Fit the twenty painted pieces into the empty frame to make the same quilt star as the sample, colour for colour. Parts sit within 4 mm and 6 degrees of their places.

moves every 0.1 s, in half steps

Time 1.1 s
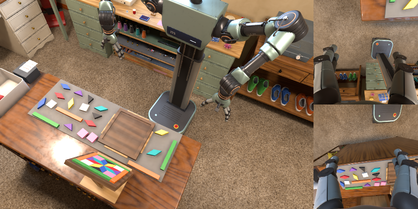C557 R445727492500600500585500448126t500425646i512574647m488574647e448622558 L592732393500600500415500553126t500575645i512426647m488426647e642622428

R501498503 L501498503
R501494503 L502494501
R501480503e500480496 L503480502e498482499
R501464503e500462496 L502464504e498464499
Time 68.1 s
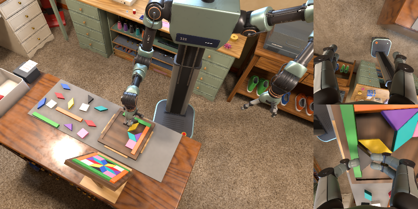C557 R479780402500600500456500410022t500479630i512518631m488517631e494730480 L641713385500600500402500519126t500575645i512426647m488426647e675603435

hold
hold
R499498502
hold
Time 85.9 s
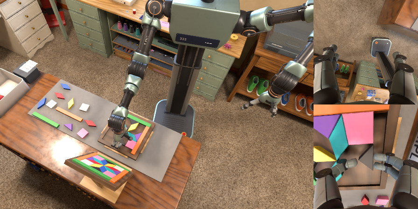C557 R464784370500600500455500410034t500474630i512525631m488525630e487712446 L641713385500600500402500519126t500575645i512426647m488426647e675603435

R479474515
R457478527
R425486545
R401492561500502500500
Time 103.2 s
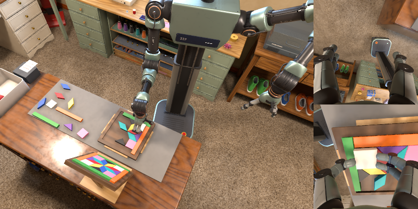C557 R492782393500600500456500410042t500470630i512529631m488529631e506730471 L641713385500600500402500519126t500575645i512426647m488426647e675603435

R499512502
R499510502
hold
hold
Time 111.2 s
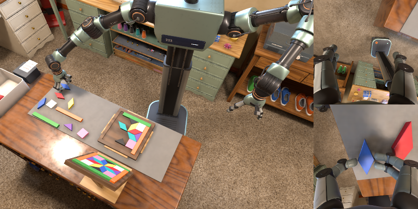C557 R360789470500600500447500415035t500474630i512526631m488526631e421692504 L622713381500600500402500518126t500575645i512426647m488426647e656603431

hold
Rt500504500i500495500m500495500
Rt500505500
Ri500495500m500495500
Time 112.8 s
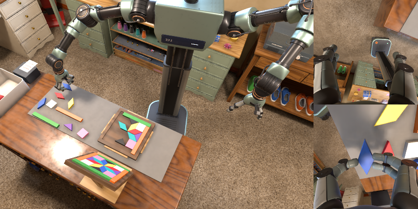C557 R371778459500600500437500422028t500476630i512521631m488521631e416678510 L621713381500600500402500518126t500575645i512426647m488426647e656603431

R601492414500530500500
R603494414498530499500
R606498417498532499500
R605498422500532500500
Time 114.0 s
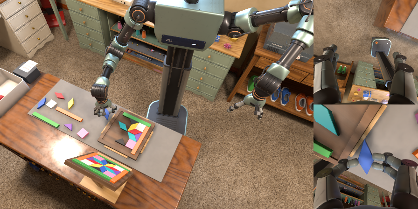C557 R442778410500600500402500480028t500476630i512521631m488521631e451723491 L622713381500600500402500518126t500575645i512426647m488426647e656603431

R625500446500530500500
R622500451500530500500
R608506459500526500500
R587512470500520500500
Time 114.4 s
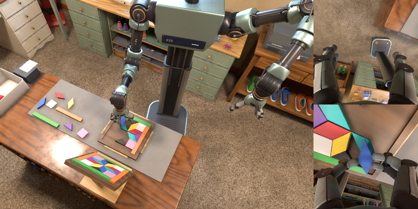C557 R467779400500600500400500501028t500476630i512521631m488521631e478731478 L622713380500600500402500518126t500575645i512426647m488426647e656603431

R558512482500514500500
R529506492500508500500
R508502498
R502500501
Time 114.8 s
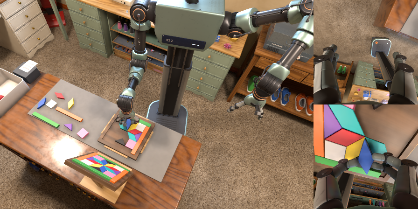C557 R473780397500600500400500506028t500476630i512521631m488521631e487732475 L622713381500600500402500519126t500575645i512426647m488426647e656603431

hold
hold
hold
hold
R496500502
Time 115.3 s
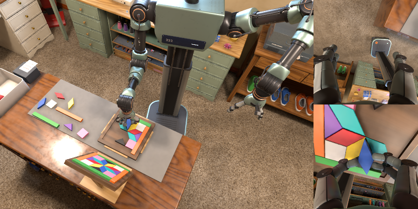C557 R473780397500600500400500506028t500476630i512521631m488521631e487732475 L622713381500600500402500518126t500575645i512426647m488426647e656603431

hold
hold
hold
hold
R499504502
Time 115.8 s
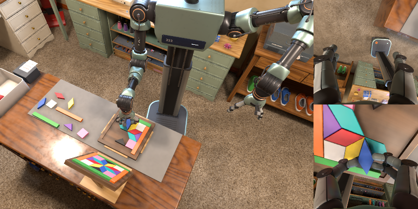C557 R473781397500600500400500506028t500476630i512521631m488521631e487732475 L622713381500600500402500518126t500575645i512426647m488426647e656603431

R498508503
R500512504
R501514503
R499514502
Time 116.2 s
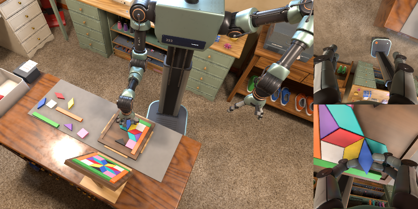C557 R473783398500600500400500506028t500476630i512521631m488521631e487732476 L622713381500600500402500518126t500575645i512426647m488426647e656603431

R499510502
R499504502
hold
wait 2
R499500502t500502499i500499500m500499500
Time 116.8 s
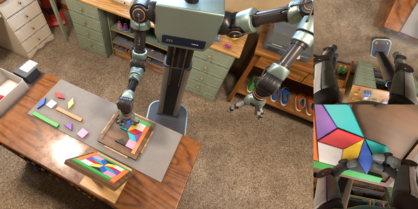C557 R473785397500600500400500506028t500476630i512521631m488521631e487732476 L622713381500600500402500518126t500575645i512426647m488426647e656603431

Rt500500501i500499500m500499500
Rt500498500i500502500m500502500
Rt500497500i500503500m500503500
R499498502
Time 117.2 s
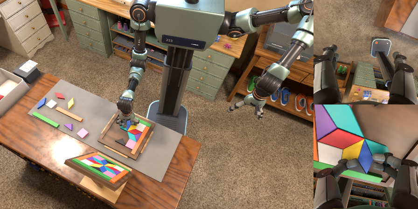C557 R473785397500600500400500506030t500475630i512522631m488522631e487732476 L622713381500600500402500518126t500575645i512426647m488426647e656603431

R499494502t500497500
R499484502t500499500i500502500m500502500
R495476504
R474476507500492500500t500501500
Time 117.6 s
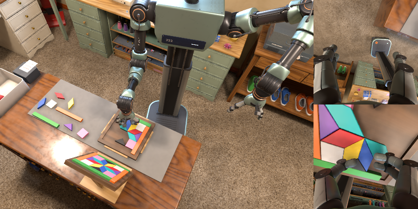C557 R473782397500600500400500506035t500473630i512525631m488525631e487732476 L622713380500600500402500518126t500575645i512426647m488426647e656603431

R446482511500482500500
R406490519500468500500
R376496524498456499500
R358498527498450499500
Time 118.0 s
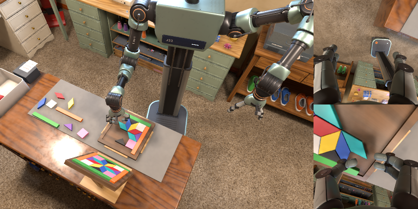C557 R455780401500600500401500483035t500473630i512525631m488525631e469730479 L622713380500600500402500518126t500575645i512426647m488426647e656603431

R358498527500450500500
R364498526500450500500
R366498525500450500500
R364496526500450500500
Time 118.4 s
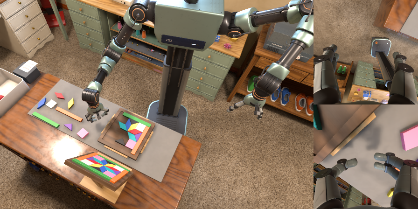C557 R424780406500600500415500448035t500474630i512525631m488525631e446720483 L622713381500600500402500518126t500575645i512426647m488426647e656603431

R366498525500452500500
R366500525498450499500
R364502526497450501500
R379508524499456502500
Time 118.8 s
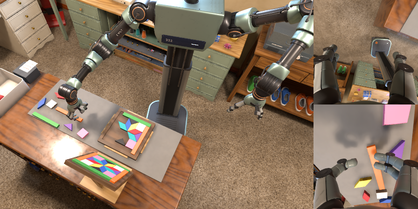C557 R398780411501600500436501423035t500474630i512525631m488525631e434709479 L622713381500600500402500518126t500575645i512426647m488426647e656603431

R406516519501464503500
R440514512501476503500
R472508506499488502500
R492504505499494502500
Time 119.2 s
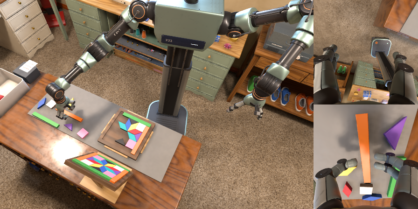C557 R380783414501600500455500411035t500474630i512525631m488525631e431704471 L621713380500600500402500518126t500575645i512426647m488426647e656603431

hold
L502498504
hold
R502498501
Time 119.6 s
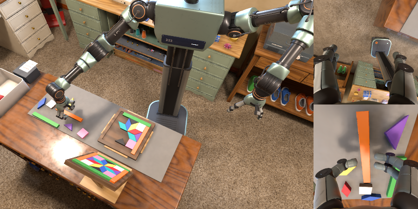C557 R379784414500600500456500410035t500474630i512525631m488525631e432704471 L622713381500600500402500519126t500575645i512426647m488426647e656603431

hold
R502504501t500501499i500499499m500499499
R501514503t500503499i500498499m500497499
R501518503t500504500i500497500m500496500
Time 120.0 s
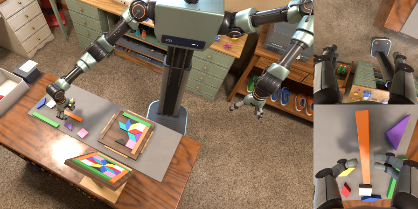C557 R379786414500600500456500410033t500474629i512525630m488524630e432704469 L622713381500600500402500518126t500575645i512426647m488426647e656603431

R503516502t500501500i500499500m500499500
R503512502t500502500i500498500m500499500
R502508501t500499500i500499500
Rt500501499i500498499m500498499
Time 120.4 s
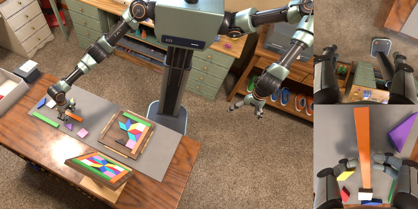C557 R379789414500600500456500410029t500477629i512523630m488522630e433704467 L622713381500600500402500518126t500575645i512426647m488426647e656603431

R502500504t500502500i500498500m500498500
Rt500501500i500499500m500499500
R501498503t500501501i500499501m500499501
Rt500501500i500499500m500499500
